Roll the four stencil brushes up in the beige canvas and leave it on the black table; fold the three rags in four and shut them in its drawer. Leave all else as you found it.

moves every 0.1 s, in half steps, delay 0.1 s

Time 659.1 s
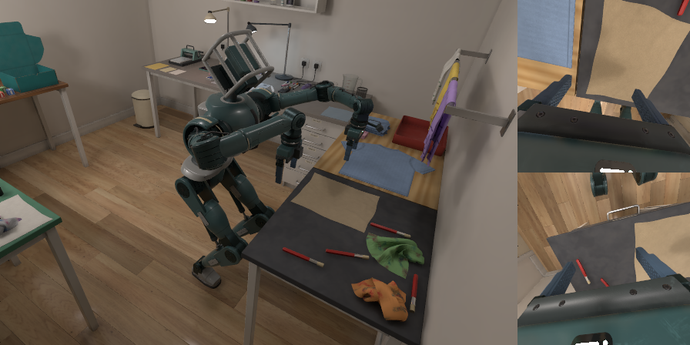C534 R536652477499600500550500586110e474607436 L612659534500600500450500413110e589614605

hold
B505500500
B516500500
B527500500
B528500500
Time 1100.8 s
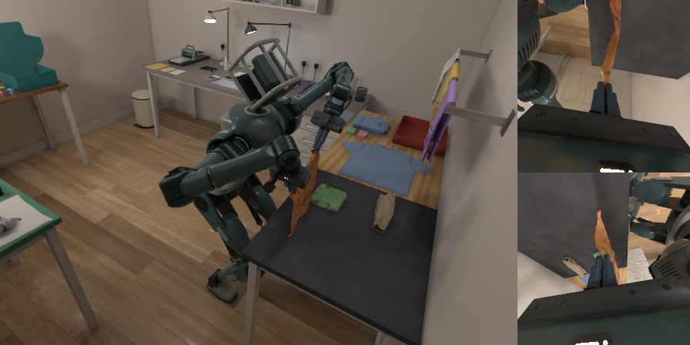C534 R536641441521591536414500551002e456620412 L561630488466580451582500443002e598587589

R460486508479498512500e502492501 L477526511495490504500
R461490509482498512500 L479522509496492502500
R470494508486500509500 L484518508496494502500
R480494508491500506500 L488512506
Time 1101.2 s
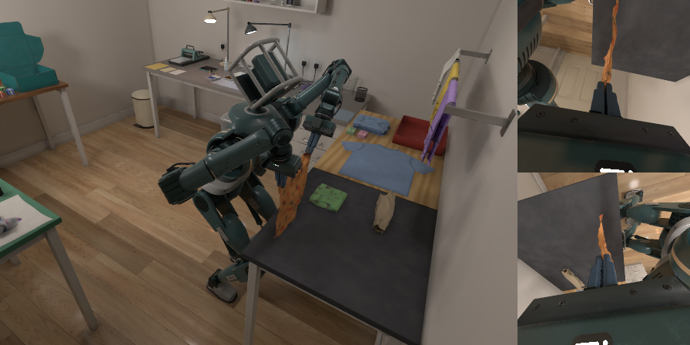C534 R527638443513597521414500551002e456619413 L556635490467577446586500448002e597586592

R489498505 L495506504500498500500
R497500500499500502500
hold
hold
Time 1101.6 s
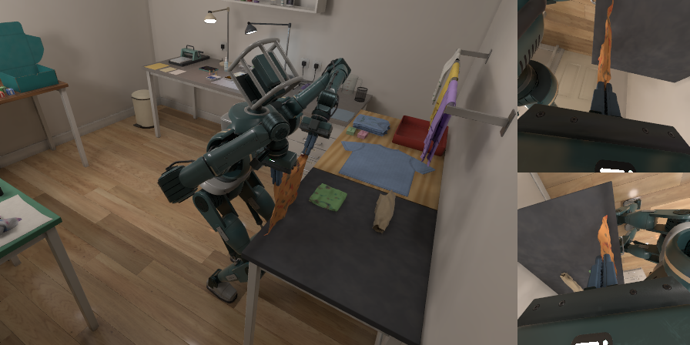C534 R525637444511598518414500551002e456618413 L555636491468577445586500450002e596585592

hold
hold
hold
hold
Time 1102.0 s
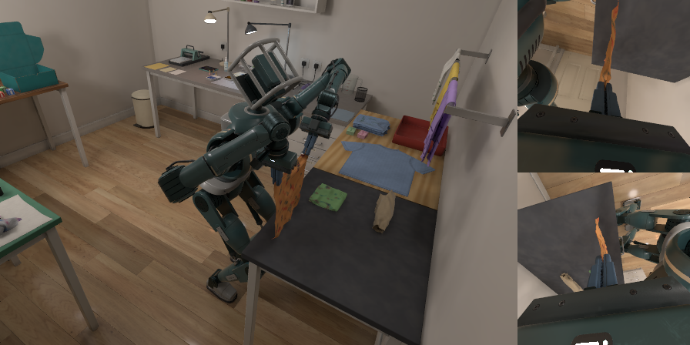C534 R525637444511598518414500551002e456618413 L555636491468577445586500450002e596585592

hold
hold
hold
hold
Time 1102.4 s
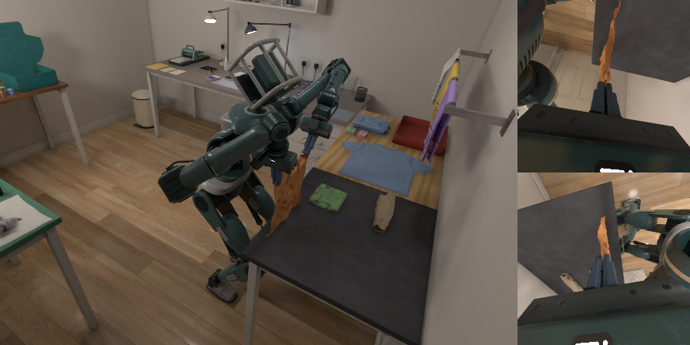C534 R525637444511598518414500551002e456618413 L555636491468577445586500450002e596585592

hold
hold
hold
hold
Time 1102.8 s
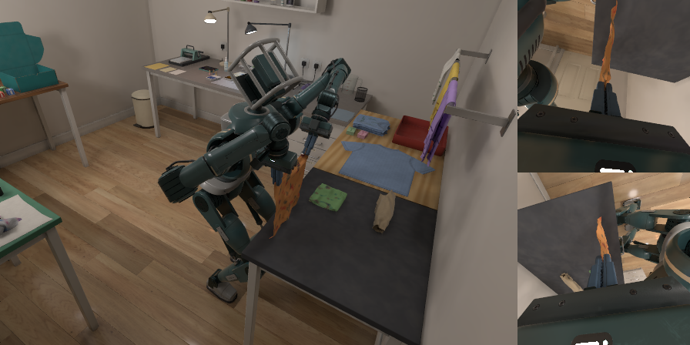C534 R525637444511598518414500551002e456618413 L555636491468577445586500450002e596585592

hold
hold
hold
hold
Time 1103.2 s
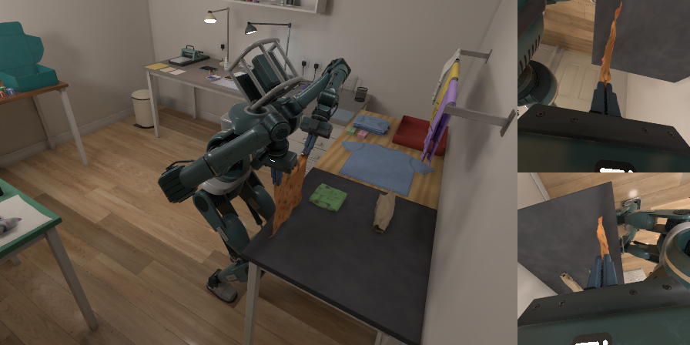C534 R525637444511598518414500551002e456618413 L555636491468577445586500450002e596585592

hold
hold
hold
hold
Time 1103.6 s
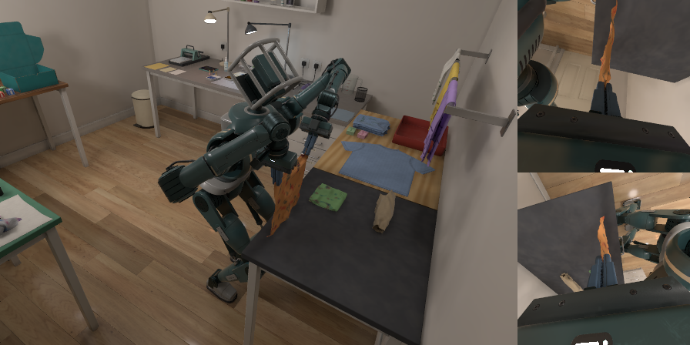C534 R525637444511598518414500551002e456618413 L555636491468577445586500450002e596585592

hold
hold
hold
hold
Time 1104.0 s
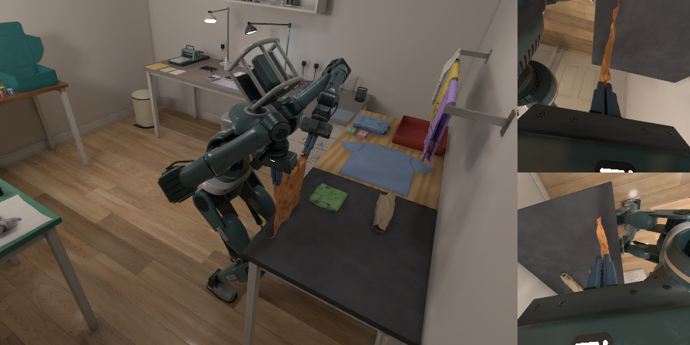C534 R525637444511598518414500551002e456618413 L555636491468577445586500450002e596585592

hold
hold
hold
hold
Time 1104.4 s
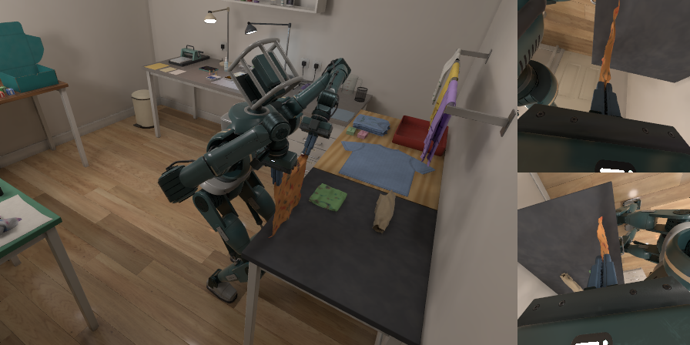C534 R525637444511598518414500551002e456618413 L555636491468577445586500450002e596585592

hold
hold
R505508496 L507510497
R512520494 L512520494
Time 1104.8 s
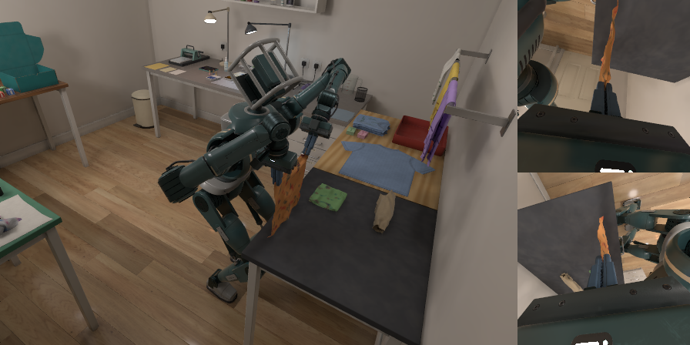C534 R526638443511598518414500551002e456618413 L555637491468577445586500450002e597586592

R520528490 L518528488499500502500
R525532486 L522532486
R528532485 L526532484
R529532484 L527530483
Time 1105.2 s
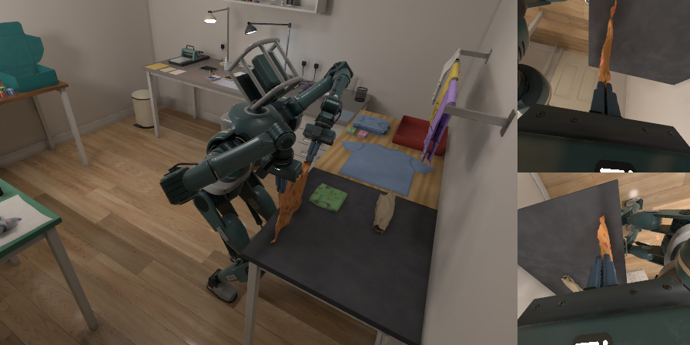C534 R531645441510598519414499551002e458619412 L560644488467576444586500449002e600589589

R529530484 L529530484
R529528484 L529530484
R528528481 L529530484e512512484
R528530481 L527530483e510512483
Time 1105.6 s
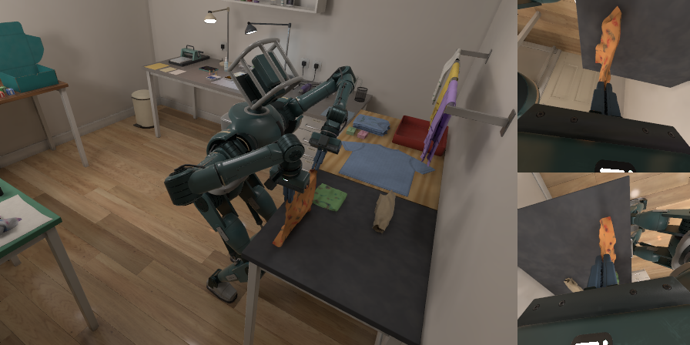C534 R537651437510598519414500550002e461619411 L566651484467577445586500449002e603592586

R529530484 L527530483e512516484
R529530484 L529530484e513520485
R529530484 L529528484e513520485
R527530483 L529530484e513520485
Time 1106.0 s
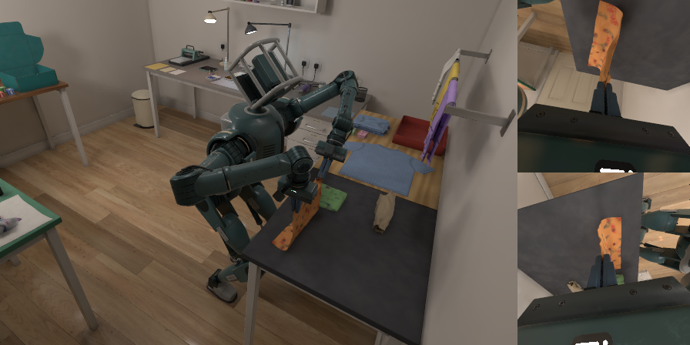C534 R543658434510598519414500550002e465618410 L573657481467577445586500449002e606597582

R527530483 L529530484e513520485
R529530484 L527530483e512522484
R529530484 L527530483e512522484
R527530483 L529530484e512524484
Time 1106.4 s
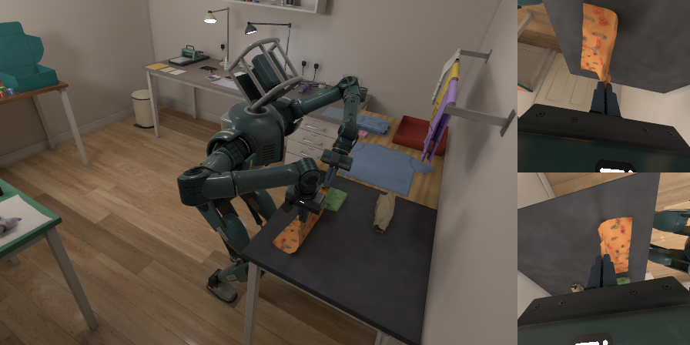C534 R550666429510598519414500550002e469618409 L580665476468577445586500450002e609602579

R527530483 L529530484e511524485
R530530482 L529530484e511524485
R529530484 L527530483e511524485
R527532483 L527530483e511526485
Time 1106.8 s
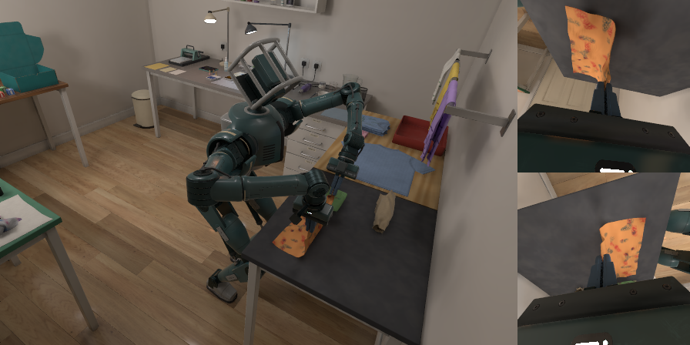C534 R556672426510598518414500550002e475617408 L586672473468577445586500450002e611607575

R527532483 L529532484e509526484
R529530484 L529530484499500502500e509528484
R529530484 L527530483
R529530484 L527530483
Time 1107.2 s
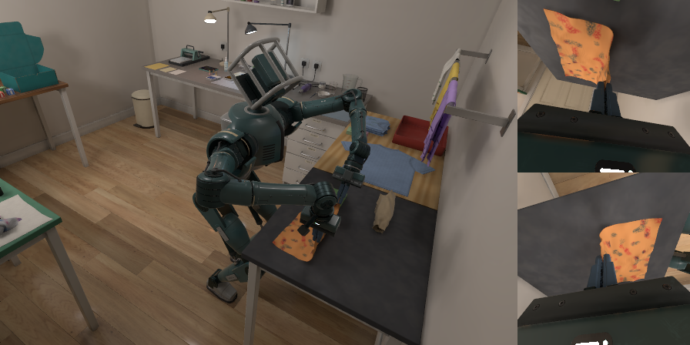C534 R562679423510598519414500550002e481618408 L591678470467576444586500449002e614614572

R527530483 L529530484
R527530483 L529530484
R529530484 L527530483
R529530484 L527530483
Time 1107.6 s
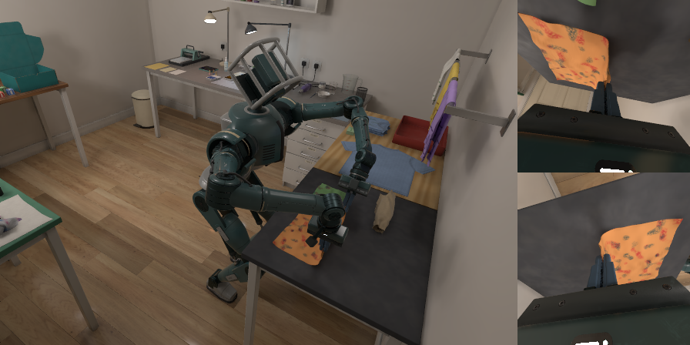C534 R568685419510598519414500550002e488619408 L597685466467576445586500449002e615620568

R529530484e532500503 L529530484
R529530484 L529530484
R527530483 L527530483
R527530483 L527530483
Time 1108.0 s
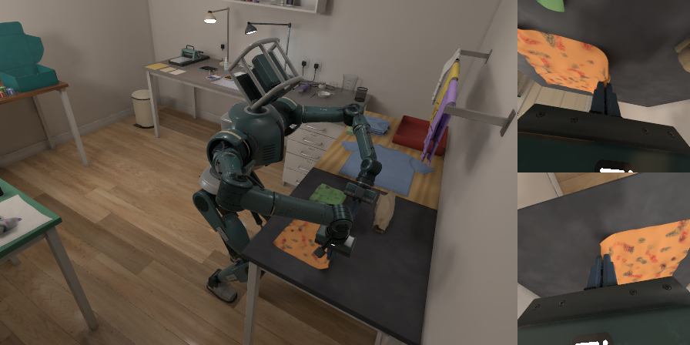C534 R575693415510598519414499550002e495620408 L604692462467577445586500449002e615627564

R526528484 L526528484
R524524488 L522526486
R517520490 L518520488
R512514494 L513512492
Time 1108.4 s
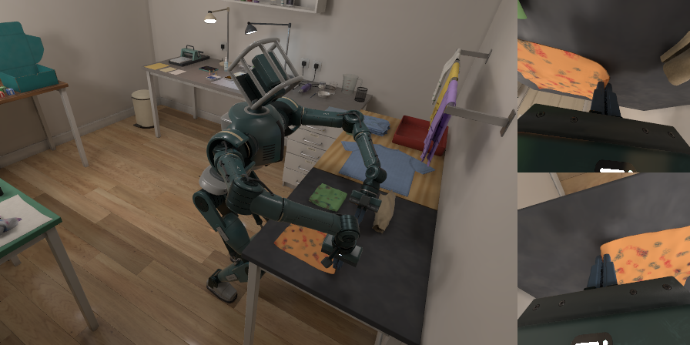C534 R579698413510598519414500550002e501623409 L609697460467577445586500450002e615633561

R505506496 L505506496
R501502498
L500500500
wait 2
R495490504 L498492503
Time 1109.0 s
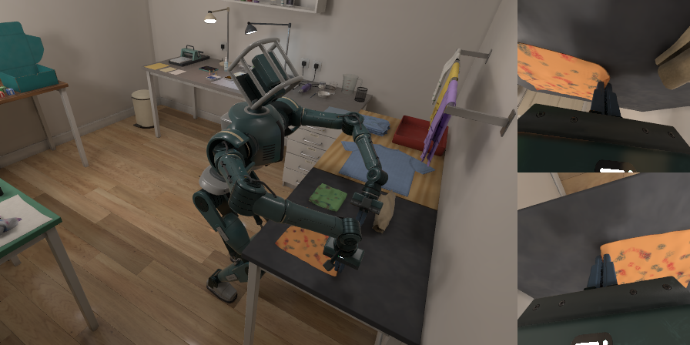C534 R580699412511598518414500550002e502623409 L609698459467577445586500450002e615634560

R490482507500502500500 L494482505
R485474511 L489472509e500470510
R481470513 L483470510
R478470514499502502500 L482470512500502500500
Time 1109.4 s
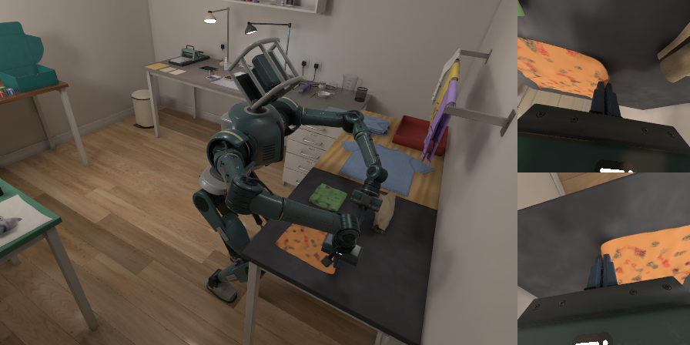C534 R577694414511598518414500551002e498621409 L608694460468577444586500450002e615629562

R477472515 L479474515
R473476517 L478474516
R472478519 L476476517500502500500
R472478519500502500500 L476478517
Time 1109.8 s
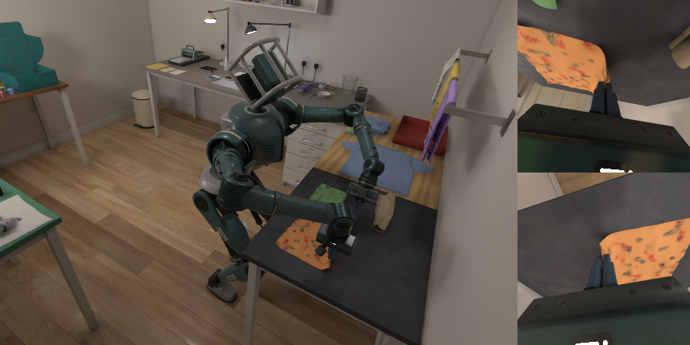C534 R572688417511598517415500552002e491619408 L603688464467577445586500449002e615624566

R470480521 L473480517
R469484522 L472482519
R469486522 L472484519500502500500
R468488521500502500500 L472490519
